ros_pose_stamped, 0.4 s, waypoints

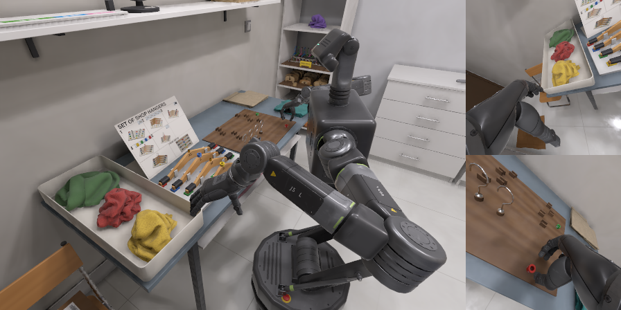R 131 -674 70, 0 0 -100, 91 -41 0, 34, tips 15 23 124, 24 71 125, 6 72 125, -10 40 66, -21 39 59. L 354 381 295, 0 0 -100, -100 0 0, 96, tips 15 12 123, 21 -106 124, 4 -106 125, -13 -107 122, -28 -104 102. Base. Camera 233 851 806, 14 -81 -57, -99 -17 0
right_pose: {position: {x: 0.1312, y: -0.6745, z: 0.0695}, orientation: {x: 0.839, y: 0.543, z: -0.002, w: 0.002}}
right_gripper: {position: 0.0336}
right_thumb: {thumb_x: 0.0150, thumb_y: 0.0227, thumb_z: 0.1242}
right_index: {index_x: 0.0235, index_y: 0.0710, index_z: 0.1253}
right_middle: {middle_x: 0.0064, middle_y: 0.0717, middle_z: 0.1253}
right_ring: {ring_x: -0.0099, ring_y: 0.0401, ring_z: 0.0660}
right_little: {little_x: -0.0215, little_y: 0.0390, little_z: 0.0592}
left_pose: {position: {x: 0.3538, y: 0.3808, z: 0.2948}, orientation: {x: 0.707, y: -0.707, z: 0.000, w: 0.001}}
left_gripper: {position: 0.0960}
left_thumb: {thumb_x: 0.0151, thumb_y: 0.0120, thumb_z: 0.1231}
left_index: {index_x: 0.0211, index_y: -0.1057, index_z: 0.1242}
left_middle: {middle_x: 0.0040, middle_y: -0.1062, middle_z: 0.1253}
left_ring: {ring_x: -0.0125, ring_y: -0.1069, ring_z: 0.1215}
left_little: {little_x: -0.0281, little_y: -0.1044, little_z: 0.1022}
base: {forward: 0.0000, left: 0.0000, turn_left: 0.000}

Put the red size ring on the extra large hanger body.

right_pose: {position: {x: 0.1309, y: -0.6736, z: 0.0290}, orientation: {x: 0.839, y: 0.544, z: -0.001, w: 0.002}}
right_gripper: {position: 0.0256}
right_thumb: {thumb_x: 0.0150, thumb_y: 0.0278, thumb_z: 0.1243}
right_index: {index_x: 0.0235, index_y: 0.0660, index_z: 0.1253}
right_middle: {middle_x: 0.0064, middle_y: 0.0667, middle_z: 0.1253}
right_ring: {ring_x: -0.0100, ring_y: 0.0401, ring_z: 0.0659}
right_little: {little_x: -0.0212, little_y: 0.0391, little_z: 0.0593}
left_pose: {position: {x: 0.3537, y: 0.3806, z: 0.2949}, orientation: {x: 0.707, y: -0.707, z: 0.000, w: 0.001}}
